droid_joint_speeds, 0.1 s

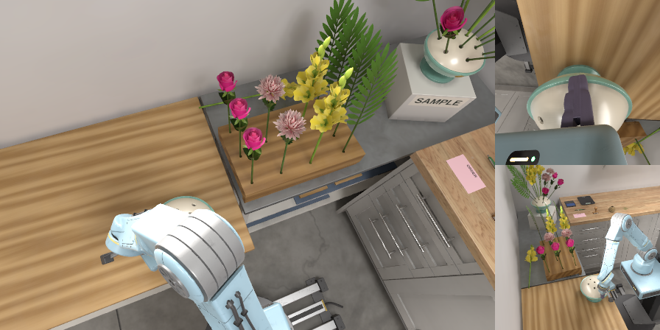R joints -6 36 26 120 -39 35 116, 454 186 910, 0 0 -100, 95 32 0, 0. Torso joints 546. Base. Camera 268 27 1793, 34 -20 -92, -36 -93 7

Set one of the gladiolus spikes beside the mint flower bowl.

[0.14, -0.20, 0.17, -0.08, 0.13, 0.34, -0.30, 1.00, -0.001, 0.000, 0.000, 0.00]
